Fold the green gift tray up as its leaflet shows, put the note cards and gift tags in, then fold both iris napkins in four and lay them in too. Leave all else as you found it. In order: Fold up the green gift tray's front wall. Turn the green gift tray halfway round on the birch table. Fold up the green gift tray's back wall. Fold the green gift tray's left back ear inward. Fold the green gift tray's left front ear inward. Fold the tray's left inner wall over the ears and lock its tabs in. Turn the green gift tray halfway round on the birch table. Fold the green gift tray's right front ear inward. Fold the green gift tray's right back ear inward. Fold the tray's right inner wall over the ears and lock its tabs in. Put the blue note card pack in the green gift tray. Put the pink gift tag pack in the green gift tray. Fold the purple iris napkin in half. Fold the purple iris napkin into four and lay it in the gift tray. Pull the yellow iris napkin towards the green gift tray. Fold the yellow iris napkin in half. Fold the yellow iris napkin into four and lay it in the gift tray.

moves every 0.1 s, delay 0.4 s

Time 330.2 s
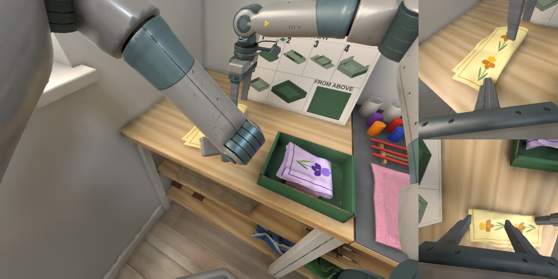C545 R529598392501600499449499414091e596521342 L508611355488574566598499519000e456502318 E490545

R500513497
R500512497
R501512497
R501513497500501500500
R502513497
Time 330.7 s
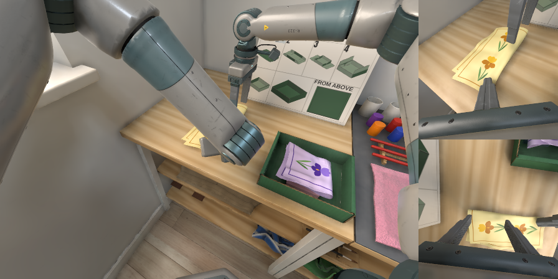C545 R529601392501600499449499414091e597523343 L508611355488574566598499519000e456502318 E490545

R502512497
R502512498
R503512497
R503512497500500500497
R503508498500500500496
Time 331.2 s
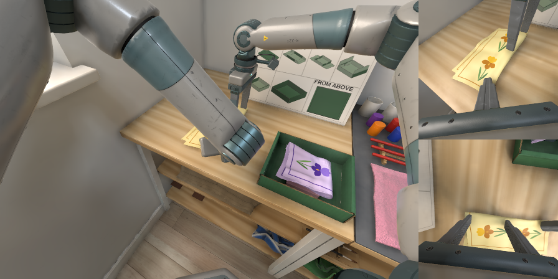C545 R530607391501600499449499414091e598526343 L508611355488574566598499519000e456502318 E490545

hold
R500500499500500500503
hold
hold
hold
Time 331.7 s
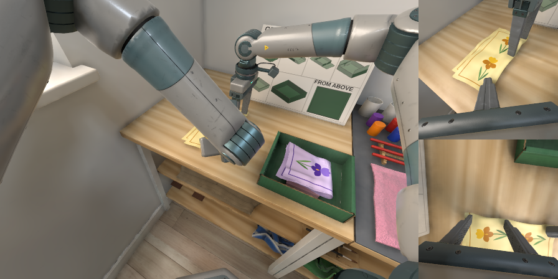C545 R531612390500600499449499414087e599528343 L508611355488574566598499519000e456502318 E490545

hold
R499500499
R499502499
R499503499
R500504499
R500504499
hold
R500504499
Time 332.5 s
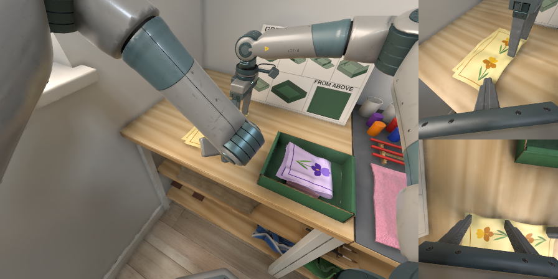C545 R531613390500600499449499414090e599529343 L508611355488574566598499519000e456502318 E490545

hold
hold
hold
hold
hold
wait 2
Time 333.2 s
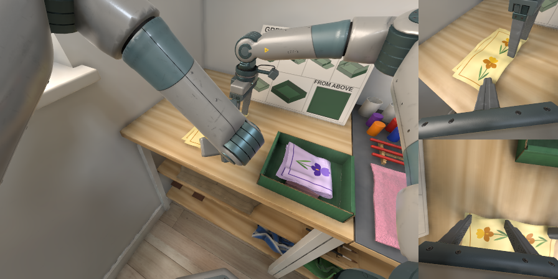C545 R531613390501600500448500414090e600529344 L508611355488574566598499519000e456502318 E490545

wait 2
R499501499 L500488499
R499496499 L500475498499500500510
R499490499 L499467494497503501506
R499484499500500500503 L498469487496506502508
R497481497 L497472477495508502500
R494482495500499500500 L496475469494508503514
R492486494500499501500 L494478462494508503500e484477484
R491488494500499501503 L493481459493509503510e485478483
R491491493 L491483459493509503500
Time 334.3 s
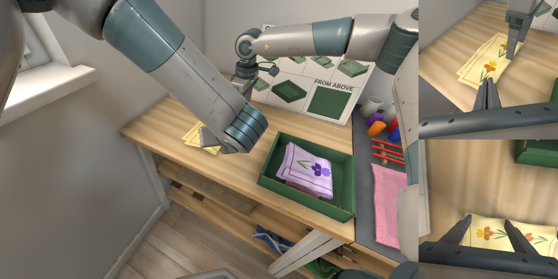C545 R531610390501600499448499414093e599527343 L508602353489576564599501516006e451495314 E490545

R490493493 L490484461493509503509
R489497492 L489487465492510502500
R489498492500500500503 L489489469491512501511
R489499491 L488489472489513501500
R489499491 L488490473489514501513
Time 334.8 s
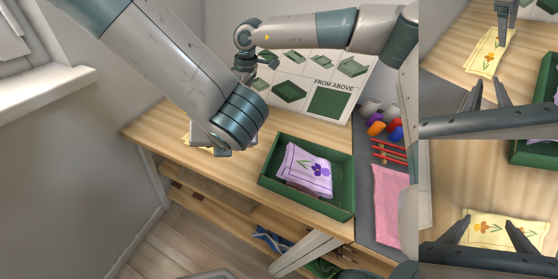C545 R528604388500600499449499414096e599524342 L506592337494581558600506502030e444485306 E490545

R488500490 L488491473488514500500
R488501490500500500504 L487492474489514500513e458505495
R488501490 L486492474488514500500
R488502490 L485493475489514501515
R487502490 L484495476489514501500
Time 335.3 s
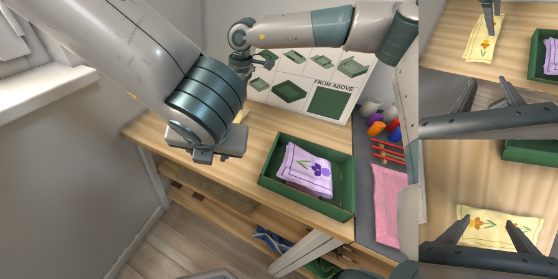C545 R523604384500600499449499414099e596523343 L501587322503589545598507480062e426482302 E490545

R487503490 L484497478489514501500
R491502492 L488498485492510500500
R496500495500500500503
hold
hold
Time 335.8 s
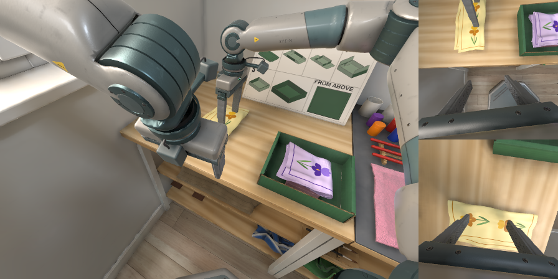C545 R518605380500600499449499414103e593523344 L494584311510596527591502458090e408486300 E490545

hold
hold
hold
R500504499
R500508499e497502502
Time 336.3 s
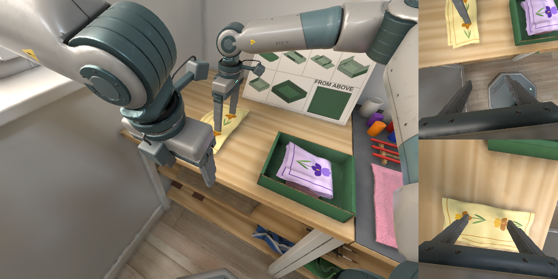C545 R517605379500600499449499414106e593523344 L492583308512597521588499452090e405488300 E490545

R500511499
R500511498501500500500
R500512498
R500511498
R500507498
R500503499500500500497
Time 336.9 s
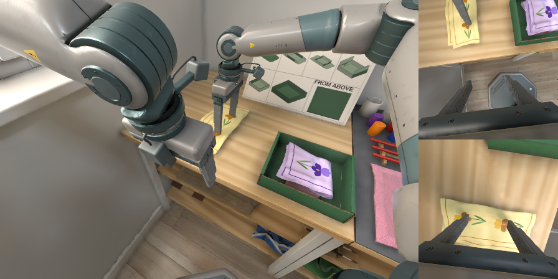C545 R517609379500600499449499414106e592524345 L492584308512597521588499452090e405488300 E490545

R500500499500500500496
hold
R500499499500500500503
hold
hold
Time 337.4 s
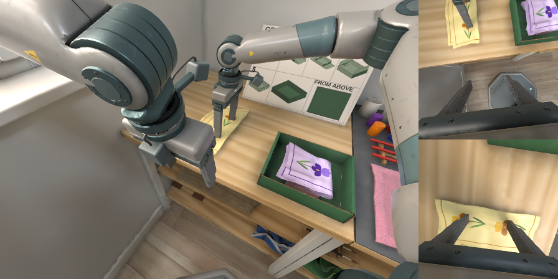C545 R517612378500600500449500414102e593526345 L492584308512597521588499452090e405488300 E490545

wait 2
R500501499
R500502499
R500503499
R499503499
R500503499
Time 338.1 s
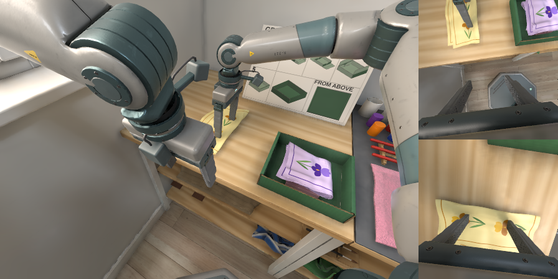C545 R517613378500600499449499414105e593526345 L492584308512597521588499452090e405488300 E490545

R500504499
hold
R500503499
hold
hold
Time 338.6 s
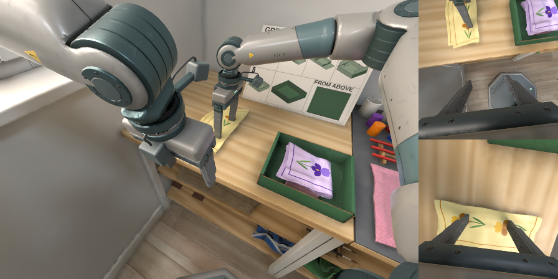C545 R517613379500600500449500414105e593526346 L492584308512597521588499452090e405488300 E490545

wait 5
R500503499500500500500
hold
hold
hold
R499503499501500499496
hold
hold
R500504499500500500500
R500503499500500500496
hold
hold
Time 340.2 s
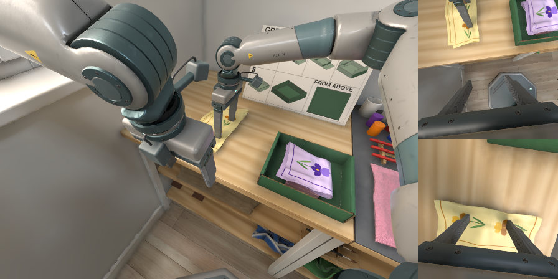C545 R517613379500600500450501414101e592526346 L492584308512597521588499452090e405488300 E490545

hold
R500503499501500500495
hold
hold
hold
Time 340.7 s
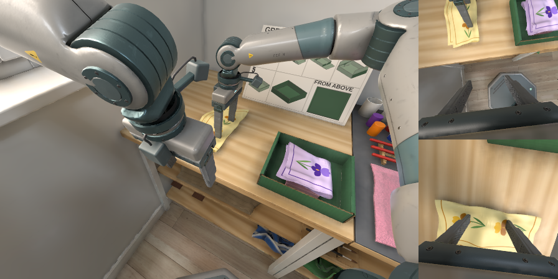C545 R517613379500600500450500414097e592526346 L492584308512597521588499452090e405488300 E490545

R500504499500500499496
hold
R500503499
hold
R500503499501500500495
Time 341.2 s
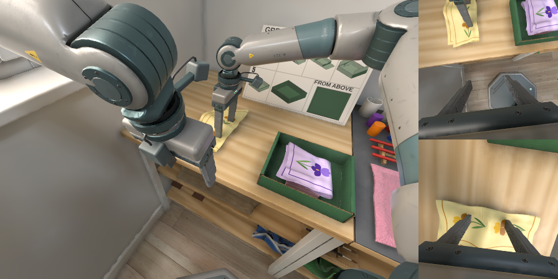C545 R516613379500600500450500414090e593526345 L492584308512597521588499452090e405488300 E490545

hold
hold
hold
R501503499500500499495
hold
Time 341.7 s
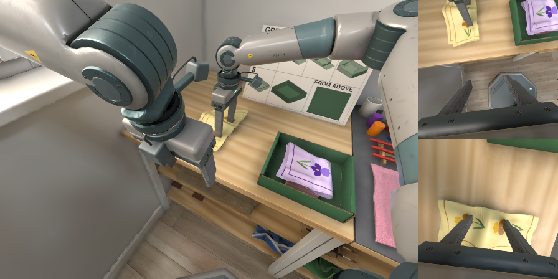C545 R516613378500600500450500414085e593526345 L492584308512597521588499452090e405488300 E490545

hold
hold
R500503499
hold
hold
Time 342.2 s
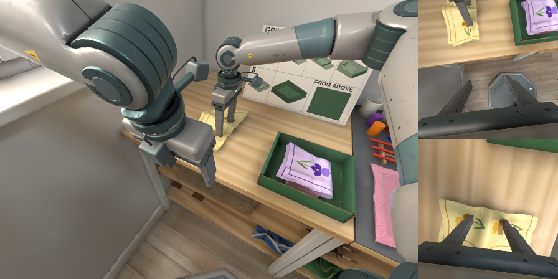C545 R516613378500600500450500414081e592526346 L492584308512597521588499452090e405488300 E490545

R501503499501500500495
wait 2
R501502499500500499500
R501502499500500499495
hold
R500503499
hold
R500502499500500500495
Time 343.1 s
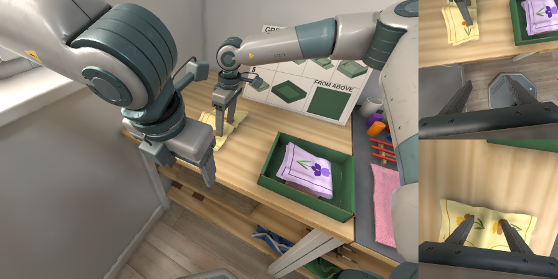C545 R517613378500600500449500414072e593526345 L492584308512597521588499452090e405488300 E490545

hold
R501503500
hold
R501502499501500499495
hold
R500503499
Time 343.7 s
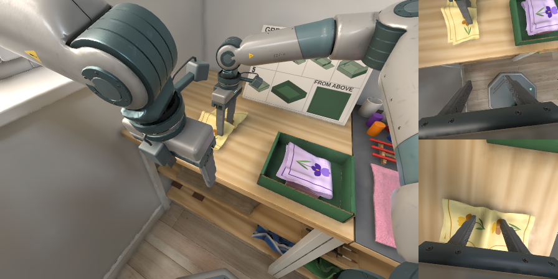C545 R516613378500600500449500414068e593526345 L492584308512597521588499452090e405488300 E490545

R500503500500500500500
R501502500500500500495
hold
hold
R500503499
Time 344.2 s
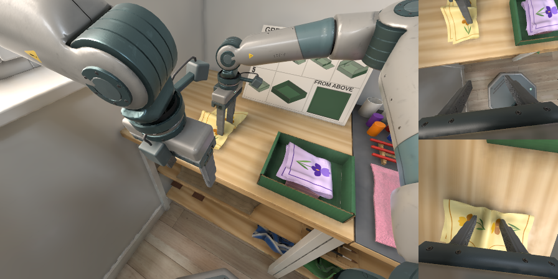C545 R516613378500600500449501414063e592526346 L492584308512597521588499452090e405488300 E490545

R501502499500500499495
hold
hold
hold
R500503500501500500495
hold
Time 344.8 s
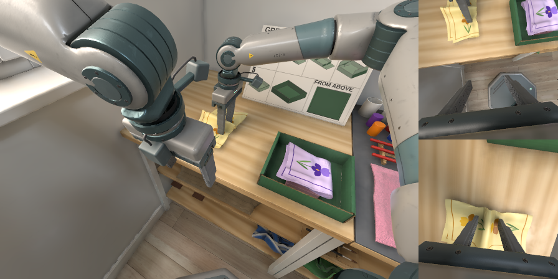C545 R517613379500600500449500414054e592526346 L492584308512597521588499452090e405488300 E490545

hold
R501502499
R501502500500500499495
hold
hold
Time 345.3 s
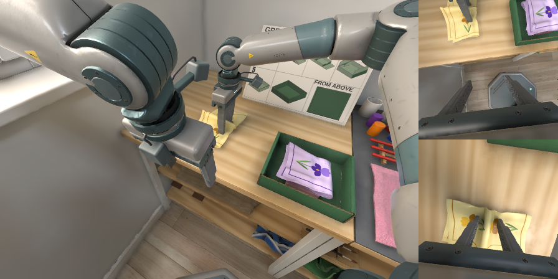C545 R517613379500600501449501414049e592526346 L492584308512597521588499452090e405488300 E490545

hold
R500503499501500500495
hold
R500502499
hold
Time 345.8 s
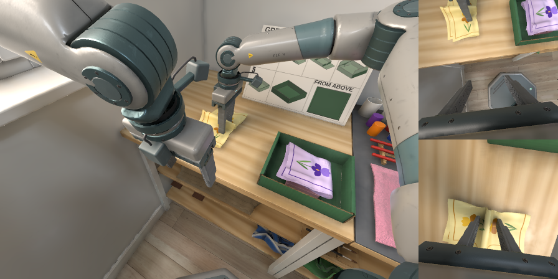C545 R517613379501600500449500414045e592526346 L492584308512597521588499452090e405488300 E490545

R501502500500500500495
hold
hold
hold
R500502499500500499495
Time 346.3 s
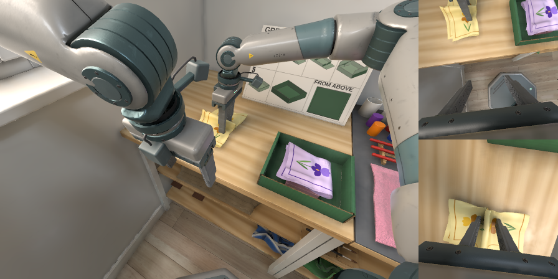C545 R517613379500600501449501414036e593526345 L492584308512597521588499452090e405488300 E490545

hold
R500503499
hold
R501502500500500500495
hold
